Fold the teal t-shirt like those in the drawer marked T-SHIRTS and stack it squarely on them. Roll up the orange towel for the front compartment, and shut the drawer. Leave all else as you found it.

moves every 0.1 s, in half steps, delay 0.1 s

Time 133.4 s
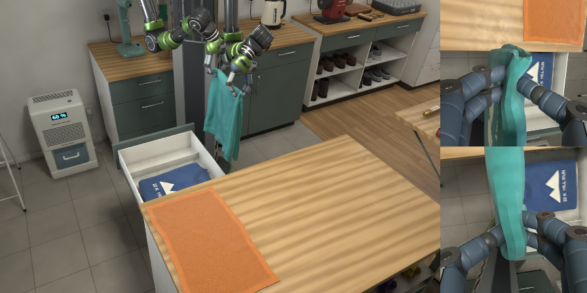C538 R501677598505596471410491457005t500490642i512511644m488512644e431667660 L522677556490594467410477462003t500510642i512489644m488490643e517673651

R522486536499500494500m500480491 L525488537496502505500
R524486535499500494500 L524488535
R524486535499500494500 L524486535496502505500
R523488538499498494500 L525486537
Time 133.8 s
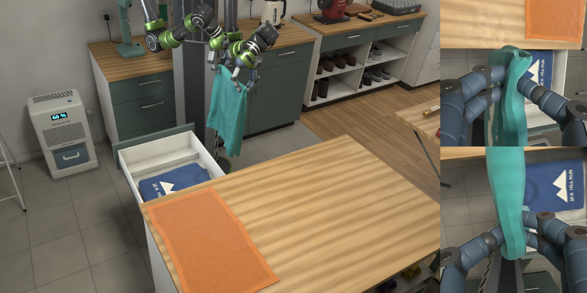C538 R505675604508595470410494457005t500490642i512511644m488512644e431667662 L526675562488593465411474463003t500510642i512489644m488490643e517673654

R522488536499498494500 L525486537496502505500
R522486536499498494500 L525486537
R521486534 L521488534497500504500
R514490526500498496500 L514490526
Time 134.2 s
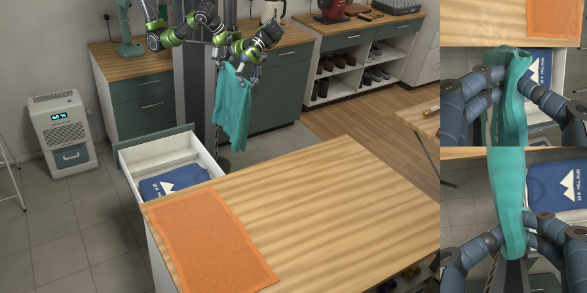C538 R509673609511595470410497456005t500490642i512511644m488512644e432667664 L531673568485592463411471465003t500510642i512489644m488490643e516673656

hold
hold
L499498503
hold
